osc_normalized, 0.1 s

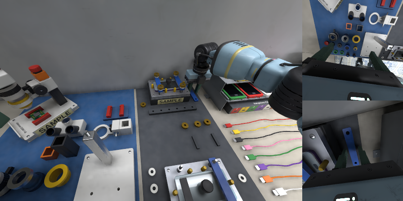R 688 -241 14, 0 1 -100, 12 -99 -1, 34. L 335 300 264, 1 1 -100, 0 -100 -1, 110. Base. Camera 223 -2 412, 71 -2 -71, -3 -100 0

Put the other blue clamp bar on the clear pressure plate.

[0.003, 0.001, -0.009, 0.000, 0.000, 0.000, 0.38, 0.000, 0.000, 0.000, 0.000, 0.000, 0.000, -1.00, 0.000, 0.000, 0.000]
